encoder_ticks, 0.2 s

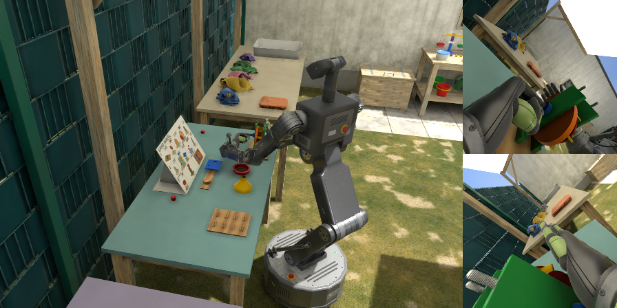R joints 38 12 -81 78 128 76 12, 577 1 132, 87 50 -1, 50 -87 0, 29, tips 56 104 74, 27 143 97, 4 153 102, -17 145 97, -40 123 85. L joints 31 15 -18 45 -57 72 159, 527 79 111, -32 -95 4, -95 31 -6, 0, tips 21 -44 80, 17 -50 125, 6 -44 75, -10 -40 67, -22 -38 60. Torso joints 465. Base. Camera -1195 1392 1282, 71 -48 -52, -55 -84 2
2485,2180,1122,2941,3503,2912,2187,29,56,104,74,27,143,97,4,153,102,-17,145,97,-40,123,85,2397,2218,1844,2561,1395,2867,3858,0,21,-44,80,17,-50,125,6,-44,75,-10,-40,67,-22,-38,60,465,0,0,2048

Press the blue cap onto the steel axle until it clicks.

2482,2165,1127,2926,3500,2927,2188,29,56,104,74,27,143,96,4,153,102,-17,144,97,-40,123,85,2397,2218,1842,2561,1394,2868,3858,0,21,-44,80,16,-53,125,6,-43,75,-10,-40,67,-23,-38,61,465,0,0,2048
